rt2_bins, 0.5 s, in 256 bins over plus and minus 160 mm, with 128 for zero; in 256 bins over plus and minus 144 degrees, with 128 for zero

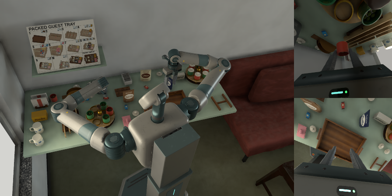R 400 -361 241, 1 0 -100, 0 -100 0, 58. L 705 201 135, 49 50 -71, -72 69 0, 49. Base. Camera -576 509 1558, 54 -38 -75, -54 -84 4

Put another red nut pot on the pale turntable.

0 128 128 128 128 128 128 139 65 88 119 129 128 164 178 128 128 128
